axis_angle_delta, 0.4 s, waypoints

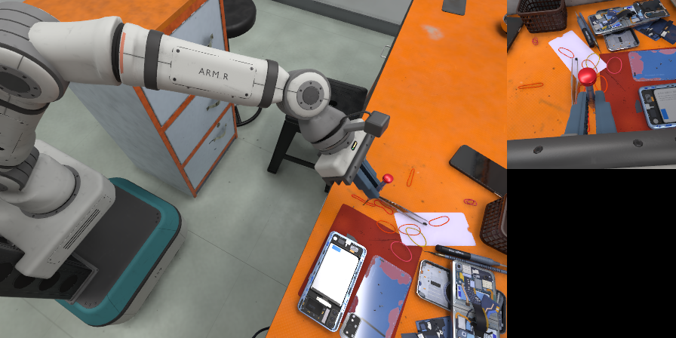R 351 -748 80, -6 -77 -64, -100 7 0, 8. Camera 78 -651 516, 41 23 -88, 48 -88 -1

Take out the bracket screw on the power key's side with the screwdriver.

position: -0.4 0.0 -0.7; gripper: 0.0
